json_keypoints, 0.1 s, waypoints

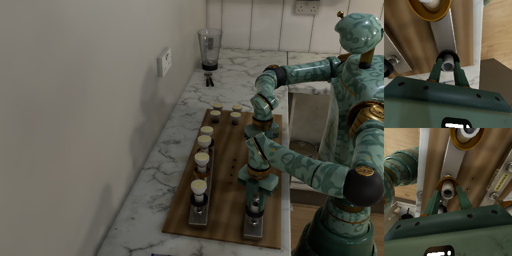R 377 152 1045, 0 0 -100, 87 49 0, 40. L 375 384 1014, 0 0 -100, -91 41 0, 28. Base. Camera 373 1304 1821, 18 -84 -51, -98 -20 -1
{"right": {"points": [377.1, 152.6, 1164.7, 350.8, 137.7, 1044.8, 403.2, 167.2, 1044.7]}, "left": {"points": [374.4, 383.9, 1133.9, 352.7, 393.7, 1013.9, 396.6, 373.8, 1014.0]}, "base": [0.0, 0.0, 0.000]}

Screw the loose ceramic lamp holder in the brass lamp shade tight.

{"right": {"points": [376.5, 153.2, 1162.7, 364.5, 125.1, 1042.9, 389.4, 179.8, 1042.6]}, "left": {"points": [373.4, 384.1, 1134.0, 363.7, 404.3, 1014.0, 384.8, 364.6, 1014.1]}, "base": [0.0, 1.0, 0.000]}
